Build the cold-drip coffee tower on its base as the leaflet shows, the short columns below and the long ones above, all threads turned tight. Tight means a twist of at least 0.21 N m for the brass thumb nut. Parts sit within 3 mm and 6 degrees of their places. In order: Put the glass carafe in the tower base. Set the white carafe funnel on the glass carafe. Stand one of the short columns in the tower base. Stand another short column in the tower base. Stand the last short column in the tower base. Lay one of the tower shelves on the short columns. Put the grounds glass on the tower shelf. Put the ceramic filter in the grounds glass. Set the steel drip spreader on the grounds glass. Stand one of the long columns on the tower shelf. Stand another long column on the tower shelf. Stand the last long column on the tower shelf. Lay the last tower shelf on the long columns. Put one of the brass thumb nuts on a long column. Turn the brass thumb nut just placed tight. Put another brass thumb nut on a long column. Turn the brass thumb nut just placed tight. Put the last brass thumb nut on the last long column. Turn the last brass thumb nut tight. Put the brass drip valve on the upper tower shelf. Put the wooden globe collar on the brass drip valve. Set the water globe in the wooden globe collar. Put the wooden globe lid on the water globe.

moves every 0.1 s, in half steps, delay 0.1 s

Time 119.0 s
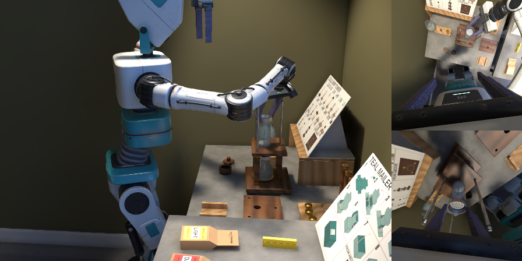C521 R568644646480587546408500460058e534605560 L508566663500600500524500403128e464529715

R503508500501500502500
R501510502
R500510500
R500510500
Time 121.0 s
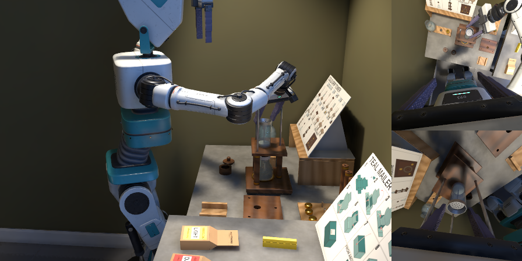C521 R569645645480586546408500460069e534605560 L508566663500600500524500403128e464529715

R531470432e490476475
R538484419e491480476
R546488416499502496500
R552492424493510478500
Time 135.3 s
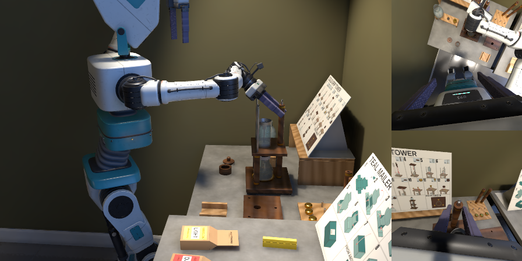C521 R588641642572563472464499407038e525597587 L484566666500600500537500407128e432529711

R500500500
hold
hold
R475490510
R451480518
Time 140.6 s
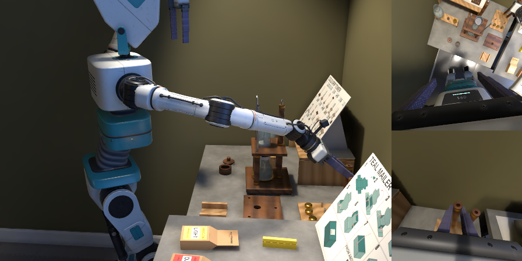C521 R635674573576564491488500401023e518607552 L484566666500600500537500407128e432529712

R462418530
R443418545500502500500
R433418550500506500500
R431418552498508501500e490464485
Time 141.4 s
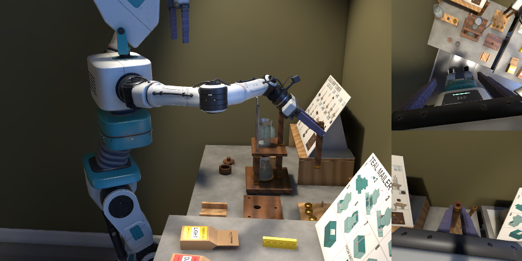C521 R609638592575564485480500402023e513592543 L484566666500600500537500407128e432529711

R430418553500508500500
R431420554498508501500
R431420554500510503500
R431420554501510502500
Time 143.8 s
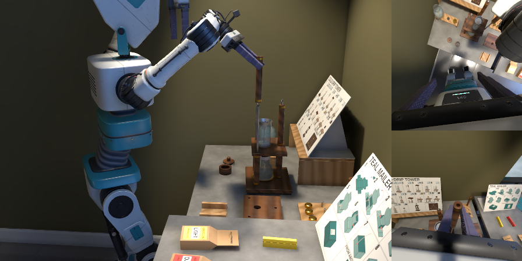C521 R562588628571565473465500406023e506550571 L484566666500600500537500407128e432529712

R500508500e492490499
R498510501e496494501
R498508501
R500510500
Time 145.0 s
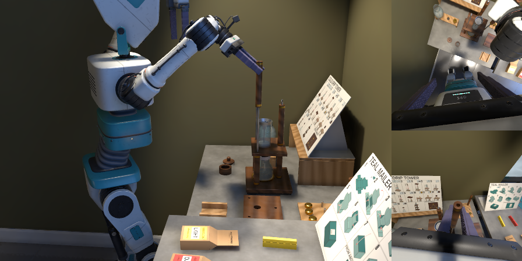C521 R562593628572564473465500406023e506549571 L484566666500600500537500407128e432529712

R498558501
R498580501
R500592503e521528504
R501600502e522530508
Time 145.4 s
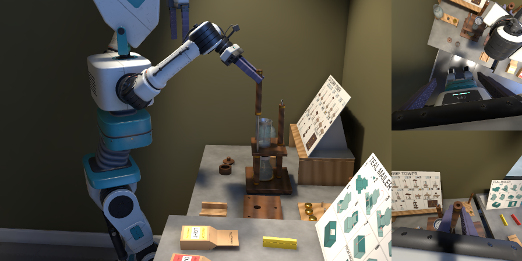C521 R562606628572564473465500406023e510555572 L484566666500600500537500407128e432529712

R498600501e524534511
R498600501e526536513
R498594501e524536517
R498578501
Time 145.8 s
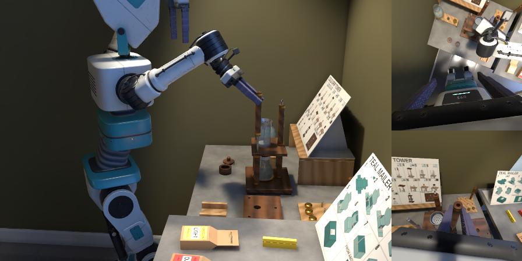C521 R563628628572564473465501406023e515562575 L484566666500600500537500407128e432529711

R498558501
R500540500
R500526500
R498514501
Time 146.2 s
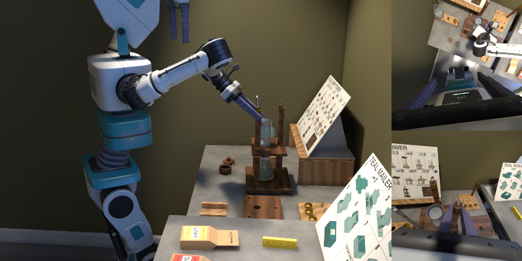C521 R562640628572564473465500406023e518567577 L484566666500600500537500407128e432529711

hold
hold
hold
R500500500500500500500
hold
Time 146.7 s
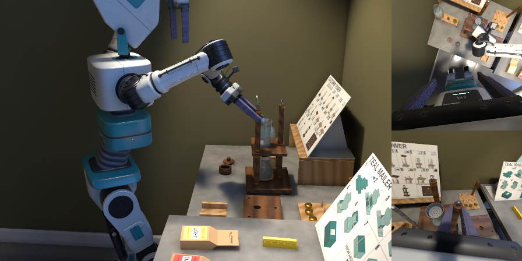C521 R562640628572564473465500406023e518567578 L483566666500600500537500407128e432529711

R502500499501500502500
hold
R500500500500500500500
hold
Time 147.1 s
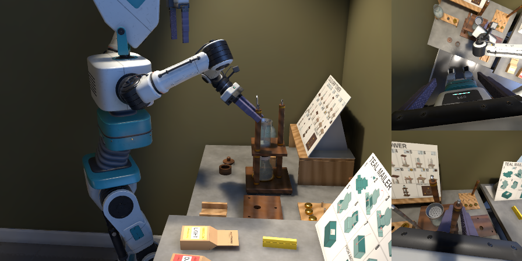C521 R562640628572564473465500406023e518567577 L484566666500600500537500407128e432529711

hold
hold
R500500500500500500514
hold
hold
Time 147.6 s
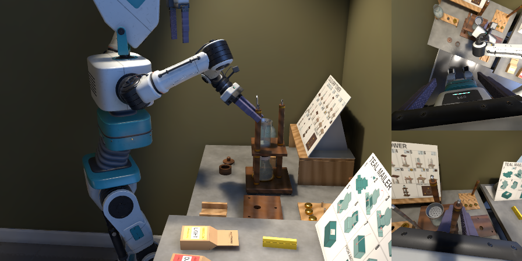C521 R562640628572564473465500406024e518567577 L484566666500600500537500407128e432529711

hold
hold
hold
R475494510501500502500
R452486517
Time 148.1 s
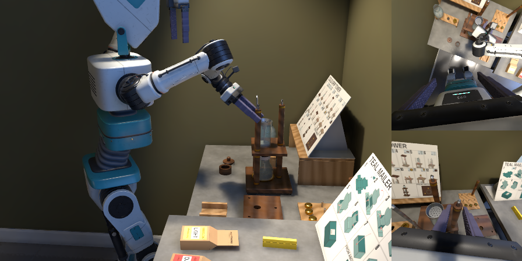C521 R560640628572565473465500406037e518566578 L484566666500600500537500407128e432529711

R446482515
R451488503
R469500474
R488512443
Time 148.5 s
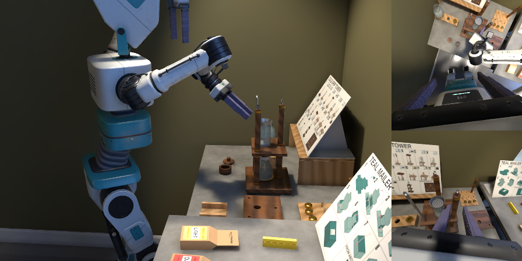C521 R550638628572564474465501406037e517564579 L484566666500600500537500407128e432529711

R502522412
R511528392e483518394
R529534388
R546536397500502500509e474562380
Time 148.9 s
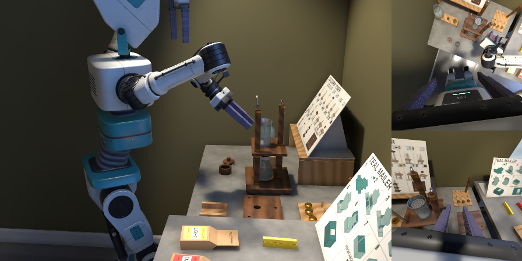C521 R553643607572565474465501406037e513569557 L484566666500600500537500407128e432529712

R565540408e473594389
R581540418e469592409
R591540428e472572438
R600538439499502498500e484546467
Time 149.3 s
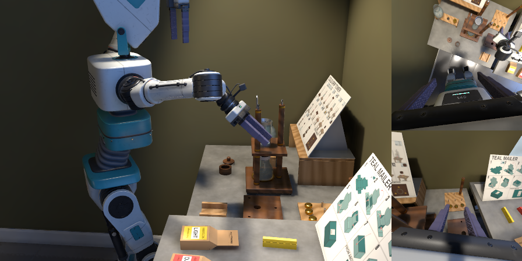C521 R570652589571565473464501407046e507587537 L484566666500600500537500407128e432529711

R605538446e494526487
R607538451e503516500
R608538453e510514510
R608536456e518520519
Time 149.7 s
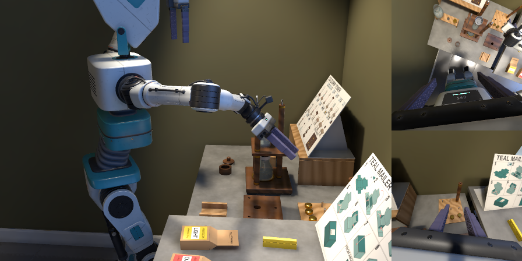C521 R593661576571565471463500407046e507591536 L484566666500600500537500407128e432529712

R608536456499500498500e524526527
R605536455e527522535
R599534460502500499500
R588528466
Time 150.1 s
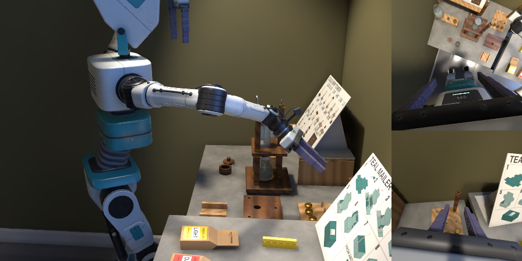C521 R615669566570565470462499408046e513596543 L484566666500600500537500407128e432529711

R567522475
R549514484
R528506496
hold
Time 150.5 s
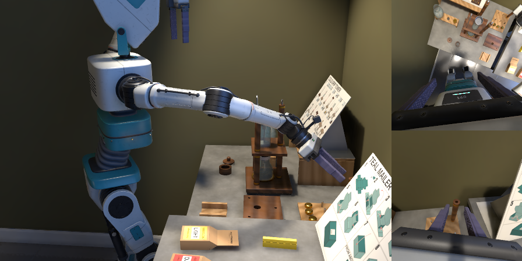C521 R626673561570565471462499407046e517599549 L484566666500600500537500407128e432529711

hold
hold
hold
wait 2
R512514496
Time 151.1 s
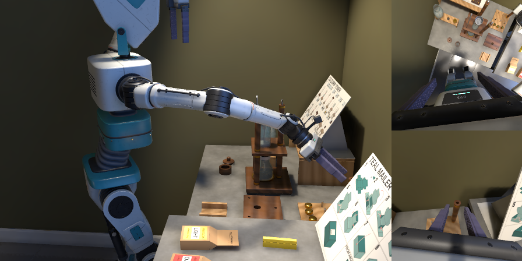C521 R626673561571564471462500407046e517599549 L484566666500600500537500407128e432529711

R524530491
R528538491
R527536489
R525532490
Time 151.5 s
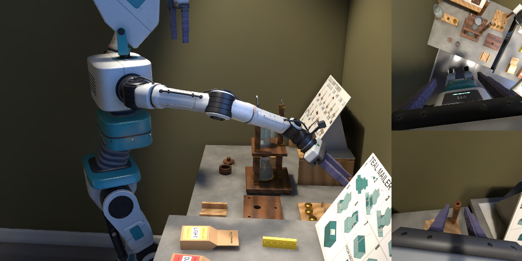C521 R631679559571565471462500407046e519605555 L484566666500600500537500407128e432529711

R521526491
R512516496
hold
hold
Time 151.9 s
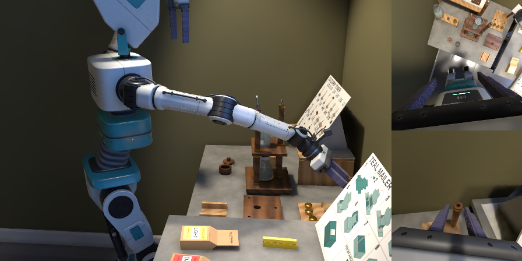C521 R634684558571564471462500407046e521609560 L484566666500600500537500407128e432529711

R500498500500500500467
hold
R500500500
hold
hold
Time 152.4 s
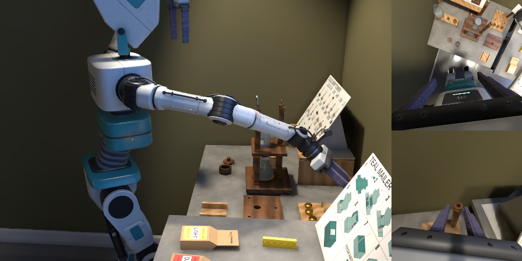C521 R634683558571564471462500407023e521608560 L484566666500600500537500407128e432529711

hold
hold
hold
R500472500
R498442501
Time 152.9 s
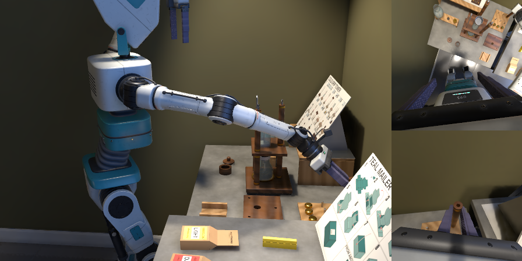C521 R634682558571564471462500407022e520607559 L484566666500600500537500407128e432529711

R490422510
R477420523e487446464 Le498500501
R457424542500496500500e478444456
R439428561500490500500e473454450
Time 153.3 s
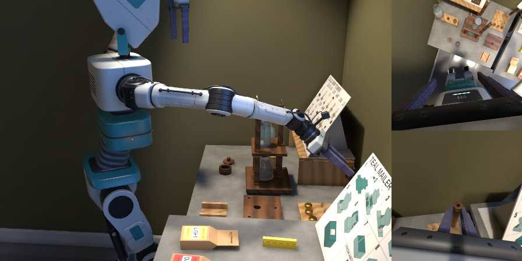C521 R629665563571564472464500407022e517596550 L484566666500600500537500407128e432529711

R430428573500484500500e469458451
R428428577500480500500
R425430577498478501500
R427428578498476501500
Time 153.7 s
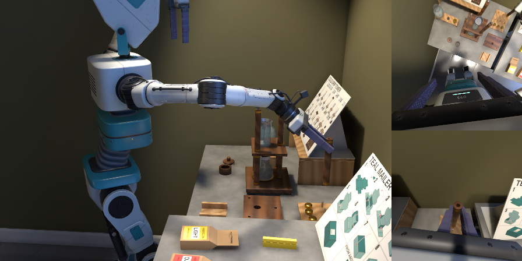C521 R613649579575564482477500403022e510589540 L484566666500600500537500407128e432529711

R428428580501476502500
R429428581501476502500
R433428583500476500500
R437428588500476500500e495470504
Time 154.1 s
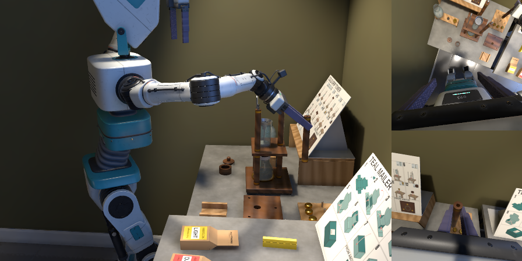C521 R598633597577564496495500400022e506585536 L484566666500600500537500407128e432529711

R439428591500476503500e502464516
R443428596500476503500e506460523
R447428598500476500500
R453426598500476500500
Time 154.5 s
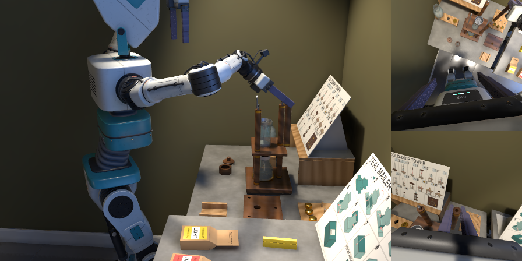C521 R586617617576564510513500401013e507577541 L484566666500600500537500407128e432529711

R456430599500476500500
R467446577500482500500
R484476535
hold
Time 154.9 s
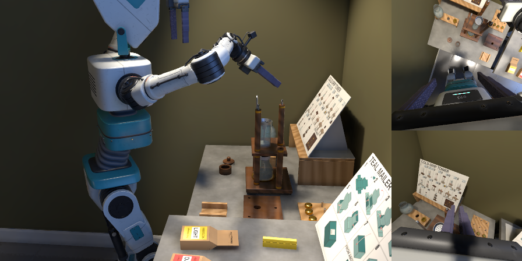C521 R579606633575564518525499403013e509570548 L483566666500600500537500407128e432529711

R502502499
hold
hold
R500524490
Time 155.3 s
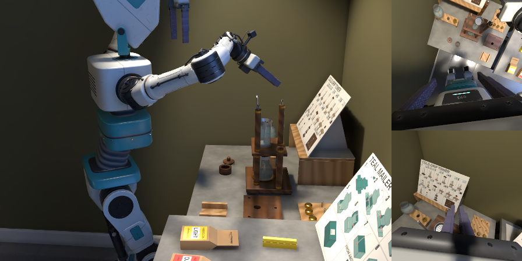C521 R579606633574564519525500403013e509571548 L484566666500600500537500407128e432529711

R500550477500496497500
R501578466502490493500
R501598459505482491500
R499610457507478489500
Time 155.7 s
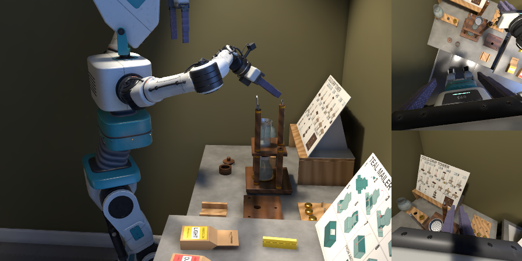C521 R579622626575561525532500405013e506581537 L484566666500600500537500407128e432529711

R498612458507478487533
R497614461507478487500
R497614464507478487500
R498608468506478488500
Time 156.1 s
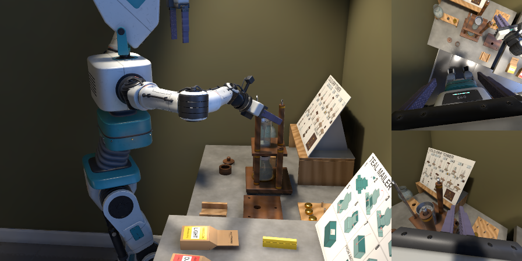C521 R579646617576551541547501412025e495597524 L484566666500600500537500407128e432529711

R499602473506480488500
R498594478505482491500
R496584482504484492500
R497572487502488493500
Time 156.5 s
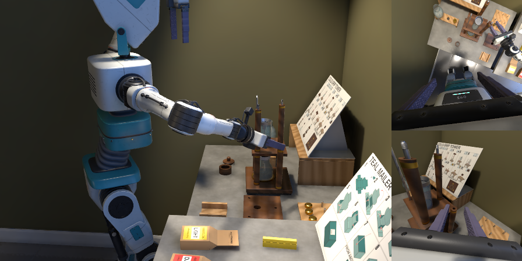C521 R578667612573544553559500419046e491603521 L484566666500600500537500407128e432529711

R497558490502494496500
R499542493
R502520496
R502506499
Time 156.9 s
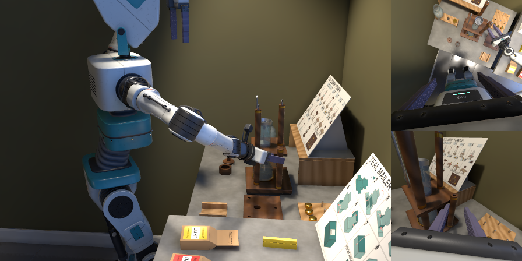C521 R578677610572542555561500421046e492607522 L484566666500600500537500407128e432529711

R500498500500498500500
hold
R500500500
hold
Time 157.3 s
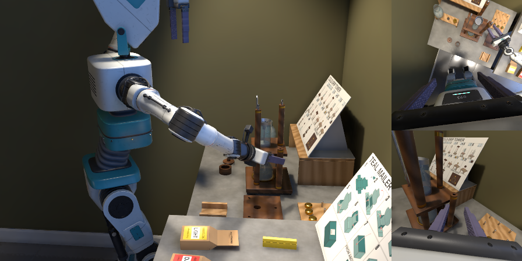C521 R578677610571542556561500421046e492607522 L484566666500600500537500407128e432529711

hold
R497478505
R496458511
R497448515
R498454517
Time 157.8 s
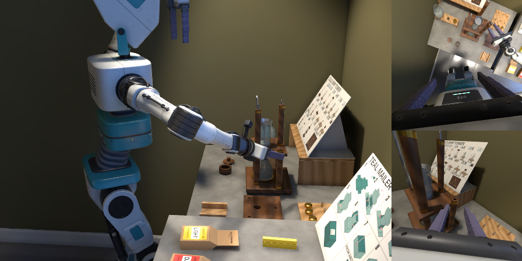C521 R577670612572542556561500421046e491605521 L484566666500600500537500407128e432529711

R508476519e513488507
R516500520
R522512521
R522522518
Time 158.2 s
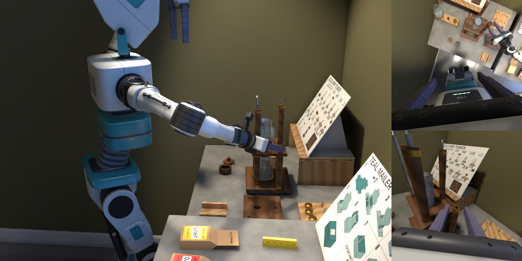C521 R580668617571542556561500421046e495604524 L484566666500600500537500407128e432529711

R524522517
R520520515
R512510509
R502504503
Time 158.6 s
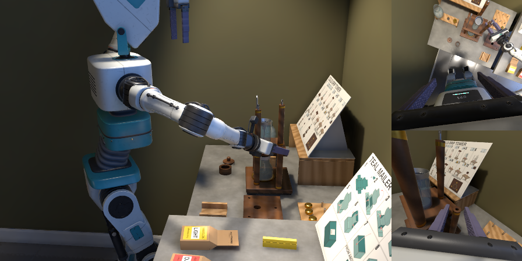C521 R584672620571542556561500421046e500606528 L484566666500600500537500407128e432529711

R500500500
R500500500499500498467
hold
hold
hold
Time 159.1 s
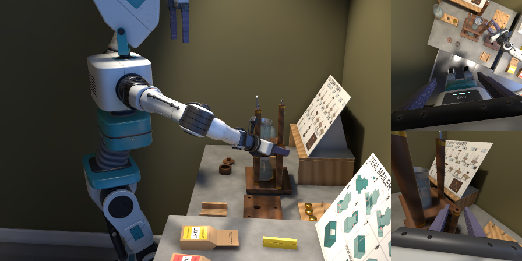C521 R584672620572542556561499421046e500606528 L484566666500600500537500407128e432529711

hold
hold
hold
hold
R497482487
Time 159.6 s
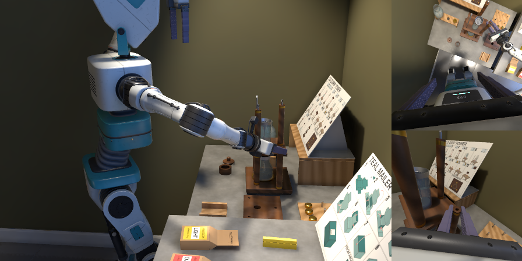C521 R584672620572542555561499421023e500606528 L484566666500600500537500407128e432529711

R497460474
R498438471
R497422477
R496410488
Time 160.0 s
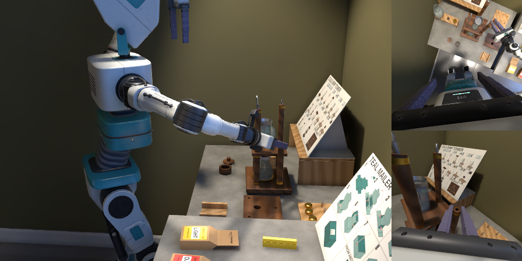C521 R583659614572542555561499421023e493600522 L484566666500600500537500407128e432529711

R496402501
R492396516500496500500e483488488
R488388530500490500500e489490496
R485386540500488500500e500476503
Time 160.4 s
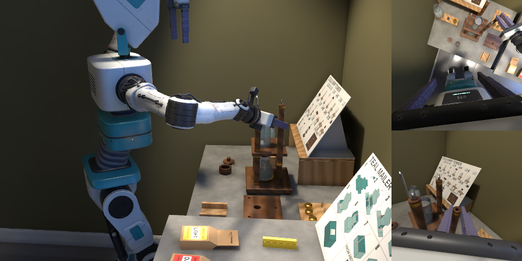C521 R582637617570542558564500423023e489597519 L484566666500600500537500407128e432529711

R485382545500488500500e512472509
R481386553500486500500e518464516
R479392560501486502500
R478394569502488499500
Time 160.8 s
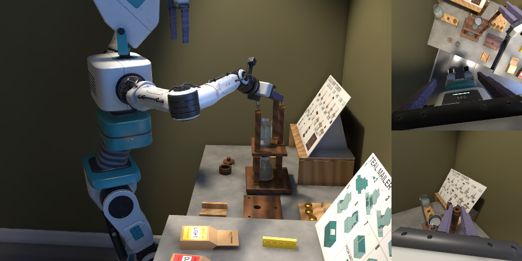C521 R578612628564543564571500430023e493588523 L484566666500600500537500407128e432529711

R472404578500486500500
R470410585502486499500
R469414590502488499500
R469420590502488499500e527436557
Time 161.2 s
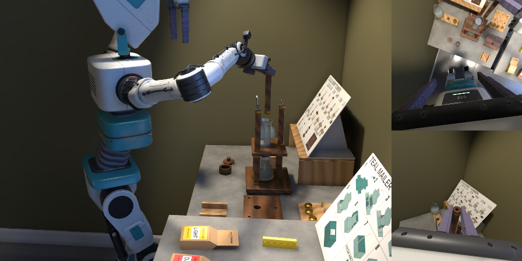C521 R571592647557542570577500437023e500577533 L484566666500600500537500407128e432529711

R471428586500490500500
R476442573502494499500
R481460556502496499500
R489488534
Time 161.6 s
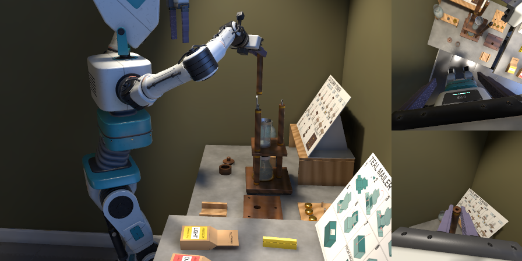C521 R566579663554542573581500441023e504566544 L484566666500600500537500407128e432529711

R494510518
R498516507
hold
hold
